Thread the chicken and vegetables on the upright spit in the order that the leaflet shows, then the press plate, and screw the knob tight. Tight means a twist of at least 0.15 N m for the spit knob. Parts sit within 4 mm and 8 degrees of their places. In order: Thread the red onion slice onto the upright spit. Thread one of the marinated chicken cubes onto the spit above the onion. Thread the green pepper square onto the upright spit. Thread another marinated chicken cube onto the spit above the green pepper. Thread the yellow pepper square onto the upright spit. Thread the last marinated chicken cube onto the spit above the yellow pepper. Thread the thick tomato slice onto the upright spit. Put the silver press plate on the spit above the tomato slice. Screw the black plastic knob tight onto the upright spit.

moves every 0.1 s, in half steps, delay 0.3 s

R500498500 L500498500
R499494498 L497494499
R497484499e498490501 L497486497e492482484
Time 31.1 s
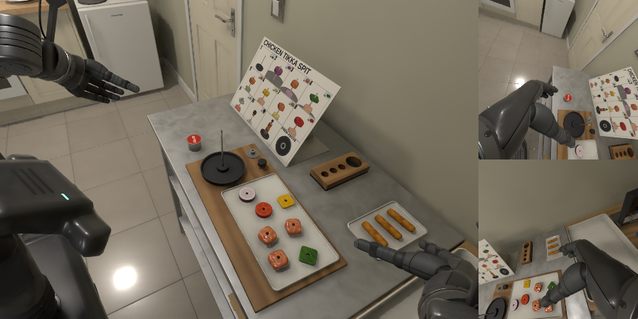C545 R560595302474558578595529510096t515488623i521606624m504606625r487607622l472604602e544620210 L438582391575560527558461428096t515512623i521394624m504394625r487393622l472396602e347577368

R495472498e496478502 L497474497e486464474
R495462498e493468499 L497464497502500499500e484448470
R497456497502500499500e491460500 L497456497e487442471
R499446498e493454503 L497448499e490438469
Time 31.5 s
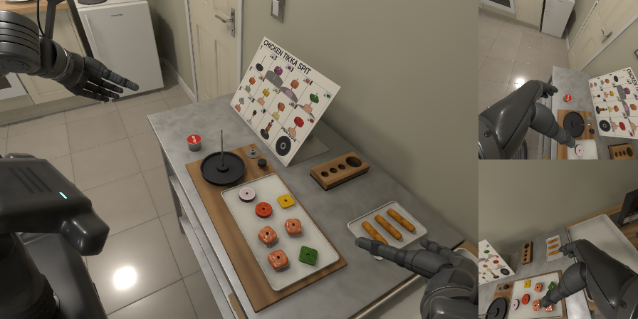C545 R560592302474557578595529510096t515488623i521606624m504606625r487607622l472604602e544617210 L438579391575560527557461428096t515512623i521394624m504394625r487393622l472396602e346574365

R500450500e494454505 L498450501e493440475
R501452502e494454505 L501452502e493442479
R501454502e492454502 L501454502e494444483
R501462502e492458497 L500462500e493448485
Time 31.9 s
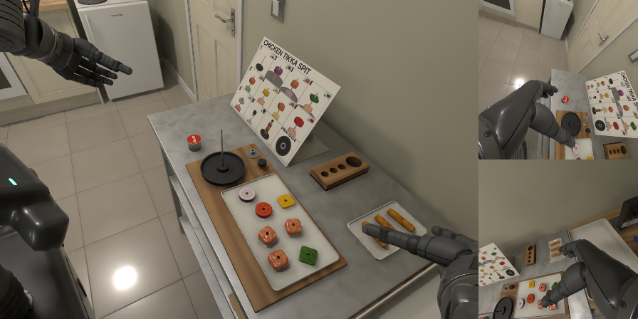C545 R559582301474557578595528511096t515488623i521606624m504606625r487607622l472604602e542608211 L437569390575560528557461428096t515512623i521394624m504394625r487393622l472396602e344561359

R501462502e493458499 L500460500e494448487
R500458500e494456501 L501456502e496446486
R500458500e493456499 L502458504e497448488
R501458502e494456501 L501460502e497448488
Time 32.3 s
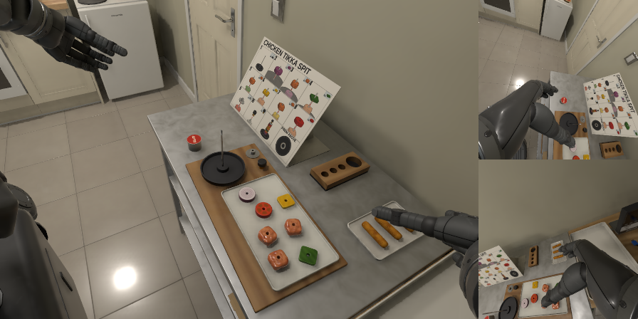C545 R560573301474557578595528511096t515488623i521606624m504606625r487607622l472604602e541599211 L437560390575560528557461428096t515512623i521394624m504394625r487393622l472396602e343549355

R502458504e494454501 L501458502e497448488
R502456504e494454501 L501456502e499446487
R503458501e496456500 L501458502e499448489
R503460501498500501500e496456500 L503458501e500450491
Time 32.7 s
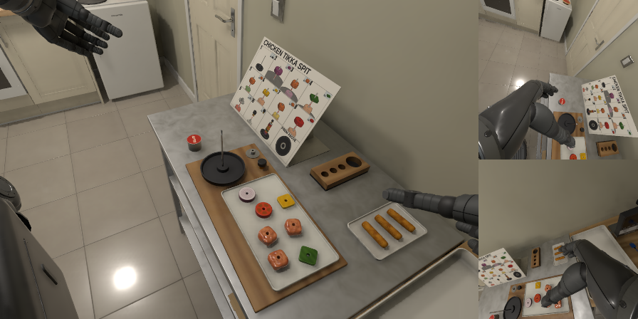C545 R560564301474557578595528511096t515488623i521606624m504606625r487607622l472604602e539589211 L437551390575560528557461428096t515512623i521394624m504394625r487393622l472396602e342538353

R501462502e496458500 L503460503e501452493
R501460502e496460502 L502460504e500452491
R502460504e498460501 L501460502e498452492
R502460504e498458501 L501458502498500501500e501452493
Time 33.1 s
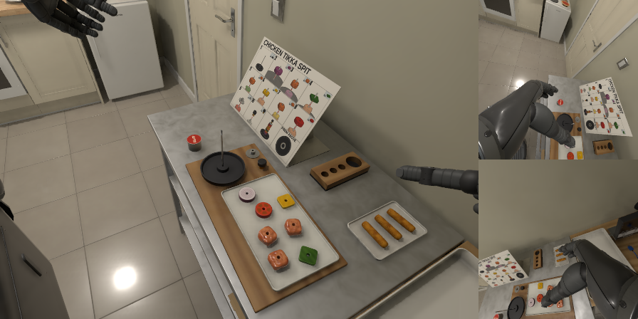C545 R560555302474558578595529511096t515488623i521606624m504606625r487607622l472604602e538580211 L437542391575560528557461428096t515512623i521394624m504394625r487393622l472396602e342527351

R501460502e498460501 L501460502e501452493
R501464502e499464498 L501466502e499454494
R501472502e497468495 L501474502e497458495
R501484502e497480495 L501482502e497472495
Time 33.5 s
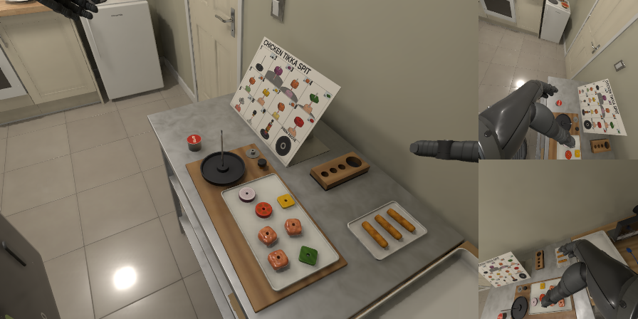C545 R560547302474558578595529511096t515488623i521606624m504606625r487607622l472604602e538572211 L438534391575560527557461428096t515512623i521394624m504394625r487393622l472396602e342517349

Le499488494
R500498500
hold
hold
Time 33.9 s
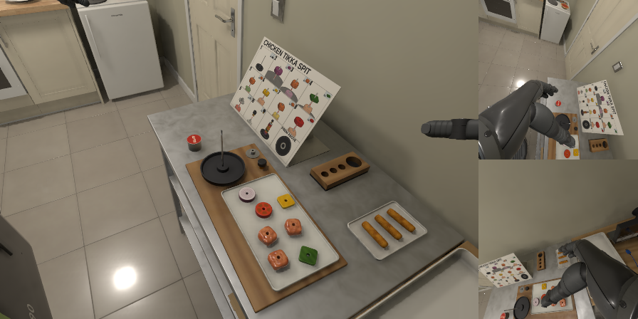C545 R560543302474558578595529511096t515488623i521606624m504606625r487607622l472604602e538567210 L438530391575560527558461428096t515512623i521394624m504394625r487393622l472396602e342511348

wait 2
Li499500500m500510500r500504501
Li497500500m500534493r500524499l501512505
Li495500500m501555471r501558481l505543504
Li495500500m502549457r502559455l507563480
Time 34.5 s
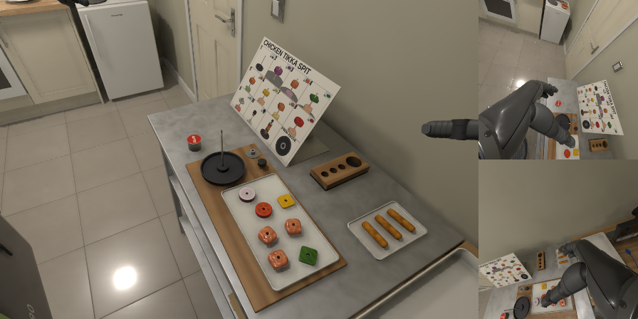C545 R560543302474558578595529511096t515488623i521606624m504606625r487607622l472604602e538567210 L438530391575560527558461428096t515512623i521394624m504396625r487394622l472396602e342511348

Lm502527462r502538451l505550456
Lm501508480r502511468l503522458
Lm500502493
Lm500500495
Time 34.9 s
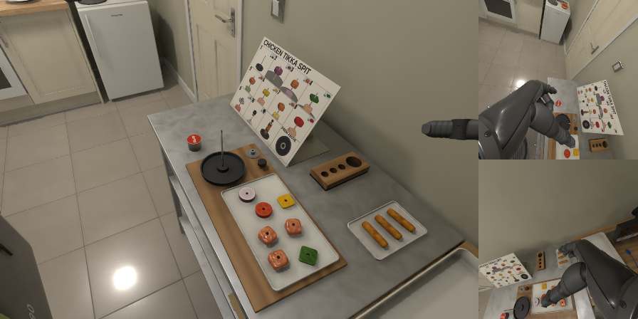C545 R560543302474558578595529511096t515488623i521606624m504606625r487607622l472604602e538567210 L438530391575560527558461428072t515512623i515395624m506455585r489459582l478460585e342511348

Lm500500496r500500498l501500498
L501500502r500500498l500500498
L503504505500504500500r500500498l500500498
L504512514501508502500r500500498
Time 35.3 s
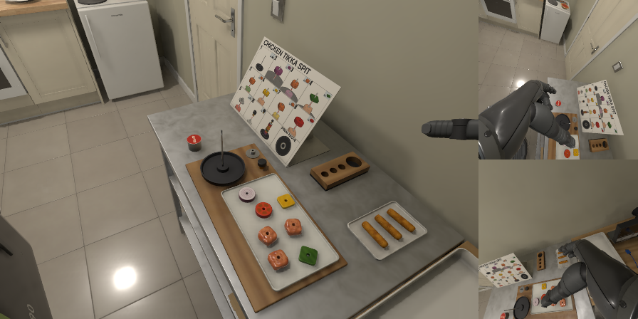C545 R560543302474558578595529511096t515488623i521606624m504606625r487607622l472604602e538567210 L438530391575560527558461428072t515512623i515395624m506457576r490461570l479462563e342511348

L506520523499512503500r500500498l500500499e497518532
L510530531500516504500l500499499e498526543
L512540536502520504500r500499499e498536552
L517548541503524505500l500499499e497546559
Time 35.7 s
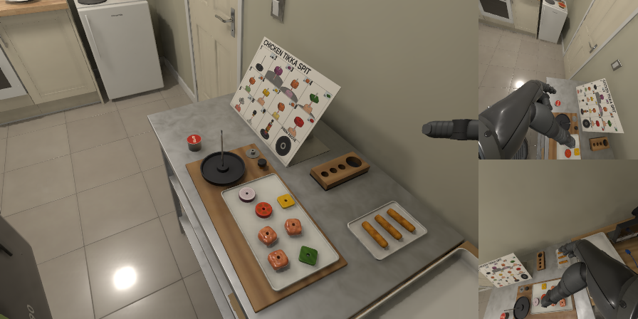C545 R560543302474557578595529511096t515488623i521606624m504606625r487607622l472604602e538567210 L439532393576561523554462425072t515512623i515395624m506457575r490461568l479462561e341513351

L519556542503528505500r500499499e499556564
L522568543503530505500e498568567
L521578541504532505500e497578565
L524586537506534504500e497590565
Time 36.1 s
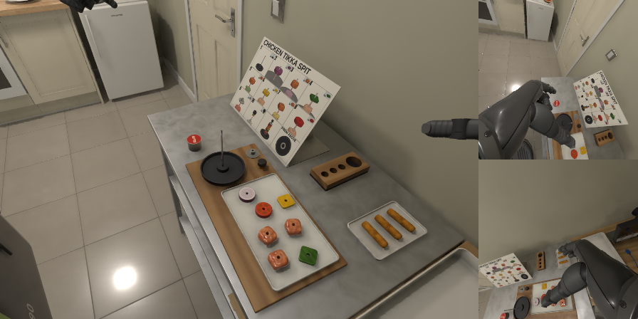C545 R560543302474558578595529511096t515488623i521606624m504606625r487607622l472604602e538567210 L442543401576564511542464416072t515512623i515395624m506457575r490460566l479461560e341522364

L524594533508534503500e500600562
L526602528510536502500e501610555
L524604519509534500500e500612542
L524606509511534499500e502618532
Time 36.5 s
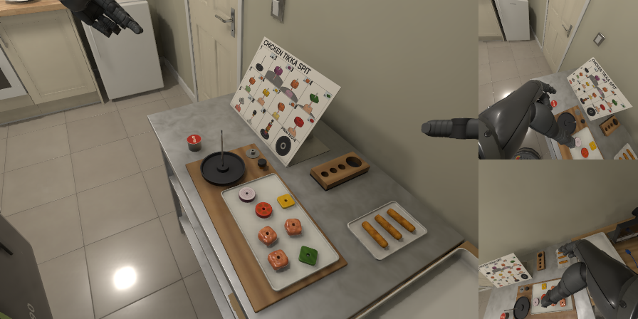C545 R560543302474558578595529511096t515488623i521606624m504606625r487607622l472604602e538567210 L447562408575566494521469407072t515512623i515395624m506457575r490460566l479461560e341541378

L522606501512532497500
L521604493514530496500
L520598486514528496500e504618498
L518592481514524496500
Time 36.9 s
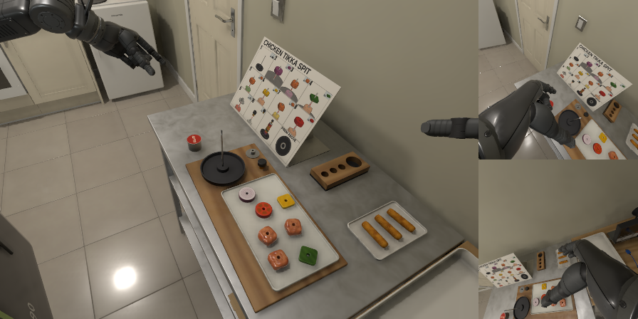C545 R560543302474558578595529511096t515488623i521606624m504606625r487607622l472604602e538567210 L453587411571567479493477403072t515512623i515395624m506457575r490460566l479461560e341566385

L515584475513520494500e501602478
L513576472513518494500e503600472
L512566473513516494500e503586468
L508558474514512496500e502574466
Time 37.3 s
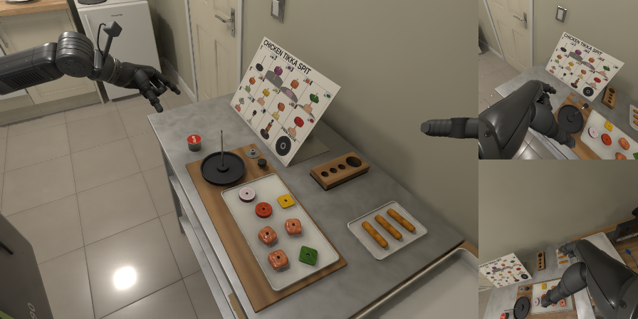C545 R560543302474558577595529511096t515488623i521606624m504606625r487607622l472604602e538567210 L456605407570567474477486404072t515512623i515395624m506457575r490460566l479461560e341590383

L506548475512510497500e503562468
L505538478509508496500e502552471
L505526482505506497500e502538477
L503518488504504498500e503526483
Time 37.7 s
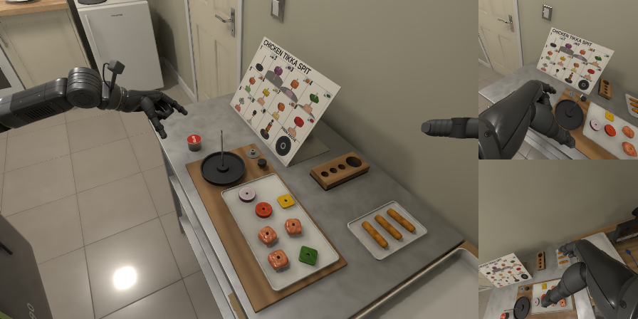C545 R560543302474558578595529511096t515488623i521606624m504606625r487607622l472604602e538567210 L458618402569567473467496406072t515512623i515395624m506457575r490460566l479461560e342607376

L501510493
L500504496502500499500
L499498498
hold
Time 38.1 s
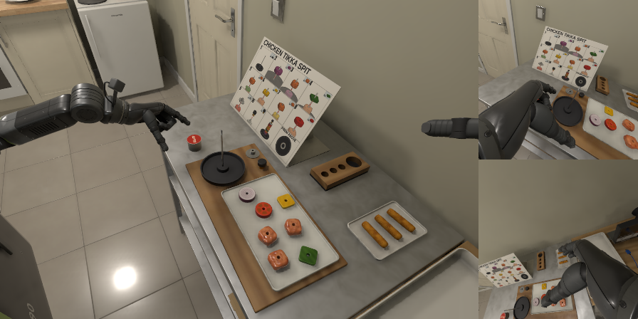C545 R560543302474558578595529511096t515488623i521606624m504606625r487607622l472604602e538567210 L459623399569567473464500407072t515512623i515395624m506457575r490460566l479461560e342613372

hold
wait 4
L512506488501500502500t500495502i500505502
L526516475502500504500t500493502i500508502
L543530460503500507500t500490501i500509501
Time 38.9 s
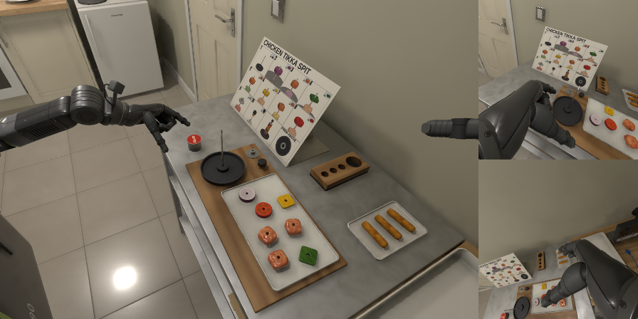C545 R560543302474558578595529511096t515488623i521606624m504606625r487607622l472604602e538567210 L459623399569567473464500407072t515512623i515395624m506457575r490460566l479461560e342613372

L559540451502500510500t500492500i500508500
L573544448503500512500t500491500
L583546455505500511500t500496500i500505500
L587548464505500511500t500495500i500506500
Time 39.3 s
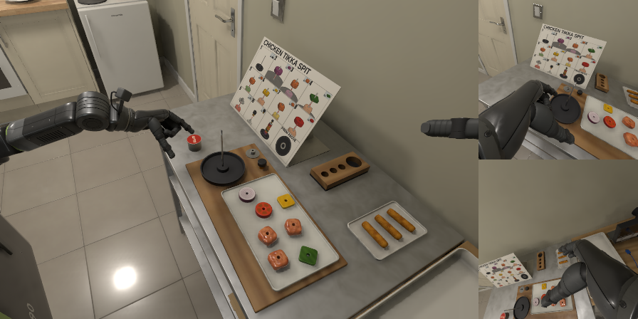C545 R560543302474558578595529510096t515488623i521606624m504606625r487607622l472604602e538567210 L465628393567570474464500407058t515503625i515404626m506457575r490460566l479461560e352621372

L588550472505500511500t500496500i500506500
L587546484505500511500
L581540493504500509500i500504500m500500499
L561530498503500507500t500489500i500512500m500500497r500500498l500500498
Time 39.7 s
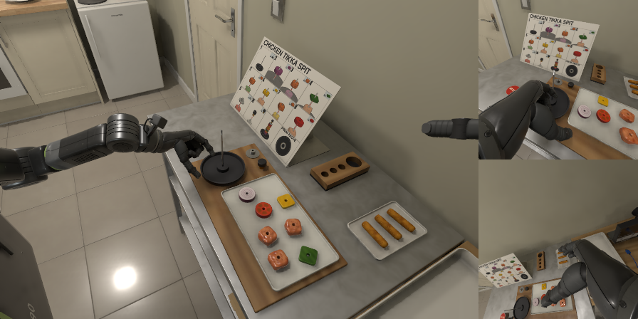C545 R560543302474558578595529510096t515488623i521606624m504606625r487607622l472604602e538567210 L483638384561576476464500407048t515496625i515411625m506457575r490460566l479461560e374633370

L540520501503500505500t500499500i500502500m500500499r499500500l501500500
L517512503i500497500m500500501l500500501
L503510501t500504500i500493500r500500501
L496506500
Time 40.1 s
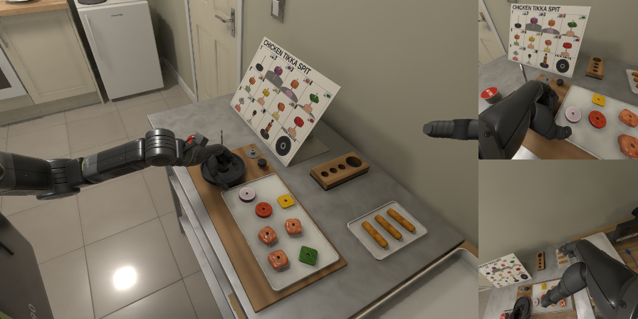C545 R561543302474558578595529510096t515488623i521606624m504606625r487607622l472604602e538567210 L500647383555581479464500407035t515489625i515421625m506457573r490460565l479461558e389636368

hold
L496500502
hold
hold
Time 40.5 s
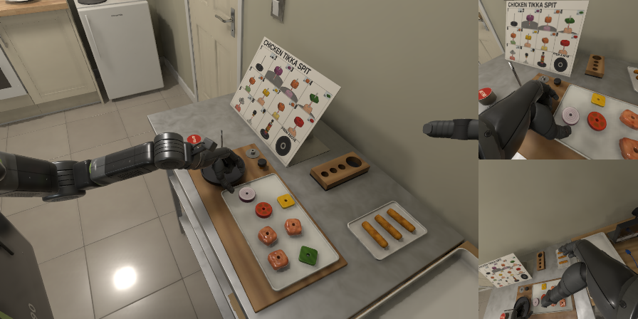C545 R561543302474558578595529511096t515488623i521606624m504606625r487607622l472604602e538567210 L500649383555581479464500407043t515493625i515414625m506457575r490460566l478461560e389637368

hold
hold
hold
L496496500
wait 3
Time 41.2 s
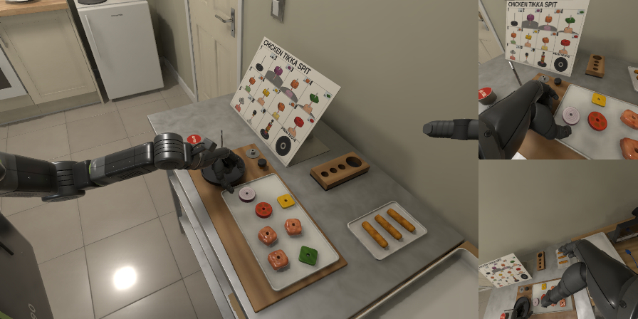C545 R561543302474558578595529511096t515488623i521606624m504606625r487607622l472604602e538567210 L500649383555581479464500407043t515493625i515414625m506457575r490460566l478461560e389637368

L508512494
L522526490
L531542486
L533550485e522512481
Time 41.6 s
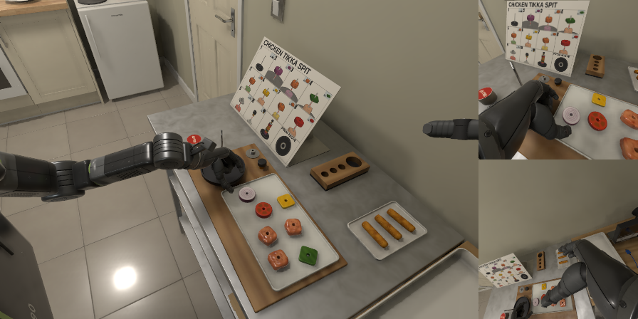C545 R561543302474558578595529511096t515488623i521606624m504606625r487607622l472604602e538567210 L500650383555581479464500407043t515493625i515414625m506457575r490460566l478461560e390637367

L521544488
L509530496
L500516500
L496504500
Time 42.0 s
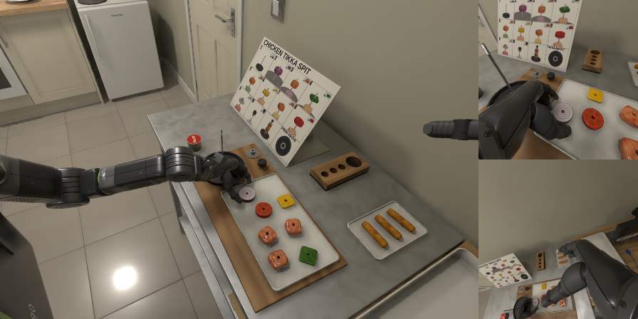C545 R561543302474558578595529511096t515488623i521606624m504606625r487607622l472604602e538567210 L507659380555581479464500407043t515493625i515414625m506457575r490460566l478461560e394640363

hold
Lt500499500i500503500
Lt500493500i500509500
Lt500489500i500512500
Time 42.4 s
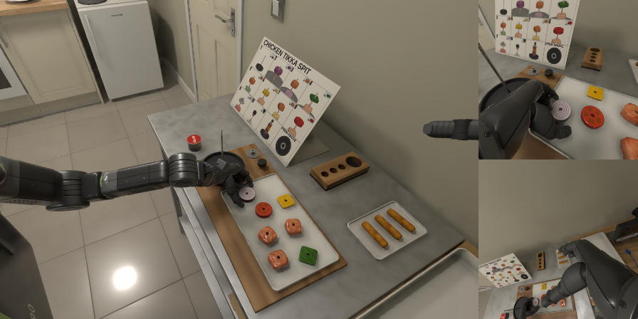C545 R561543302474557578595529511096t515488623i521606624m504606625r487607622l472604602e538567210 L507661380555581479464500407043t515493625i515414625m506457575r490460566l479461560e394640363

Li500512500
Lt500491500i500505500
Lt500500499m500500499
Lt500496499i501507499m500500497r500500498l500500498
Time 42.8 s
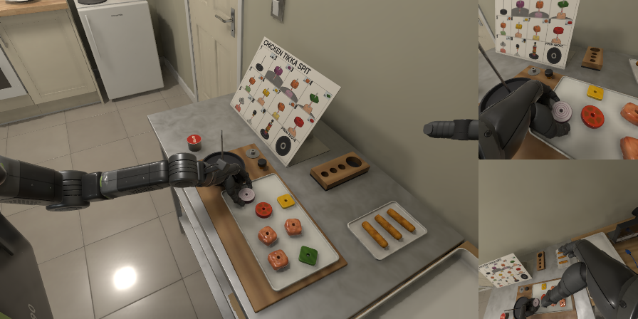C545 R561543302474557578595529511096t515488623i521606624m504606625r487607622l472604602e538567210 L507661380555581479464500407030t515485625i515424626m506457575r490460566l479461560e394640363

Lt500495499i501509499r500500497l501500497
Lt501490499i501510498m500500497
Lm500500497r500500497l501499497
Lt500490499m500500497r500500497
Lm500500497l500500498
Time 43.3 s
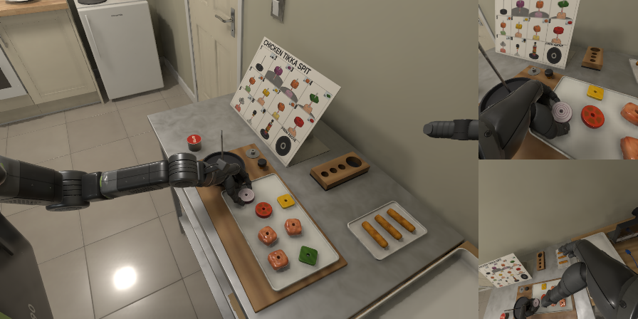C545 R561543302474557578595529511096t515488623i521606624m504606625r487607622l472604602e538567210 L507661380555581479464500407030t515486624i515425625m506457571r490460563l479461557e394640363

Lm500500497r500500497l500500498
hold
Lm500500497r500499497l500499498
L498498501
L499498503m500500497l500499498
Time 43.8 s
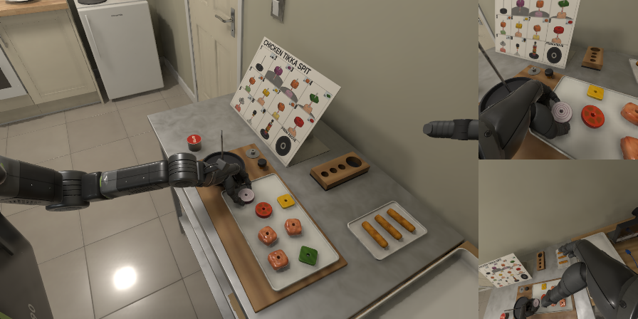C545 R561543302474557578595529511096t515488623i521606624m504606625r487607622l472604602e538567210 L507661380555581479464500407030t516486624i515426625m506456566r490460559l479460553e394640363

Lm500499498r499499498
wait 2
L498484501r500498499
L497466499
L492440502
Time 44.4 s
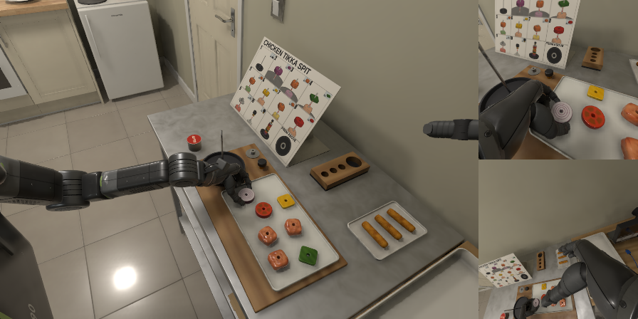C545 R561543302474557578595529511096t515488623i521606624m504606625r487607622l472604602e538567210 L507661380555581479464500407031t516486624i515426625m506456563r490458556l478459551e394640363

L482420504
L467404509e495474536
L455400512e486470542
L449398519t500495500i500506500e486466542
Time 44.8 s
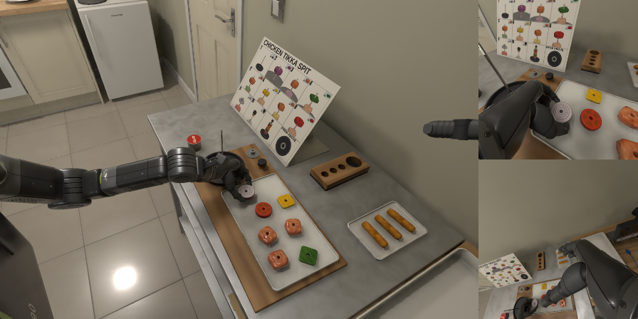C545 R561543302474557578595529511096t515488623i521606624m504606625r487607622l472604602e538567210 L506653380555581479464500407030t515486624i515426625m506456563r490457556l478459551e395638366

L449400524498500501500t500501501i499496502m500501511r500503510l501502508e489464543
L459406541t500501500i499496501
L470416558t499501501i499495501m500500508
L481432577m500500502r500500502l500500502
